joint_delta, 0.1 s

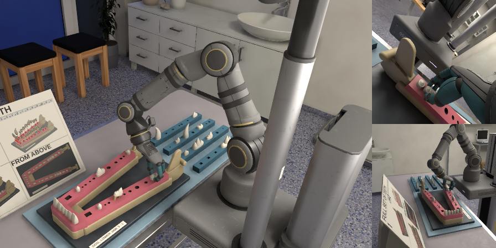R joints 12 26 35 114 4 76 -151, 304 122 897, 1 0 -100, -99 12 -1, 14, tips 13 25 104, 21 51 106, 5 53 104. Torso joints 536. Base. Camera -247 708 1608, 51 -67 -54, -77 -64 7

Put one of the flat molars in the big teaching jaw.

R500500500499500501500486t500503499i500498500m500499500 B500500500
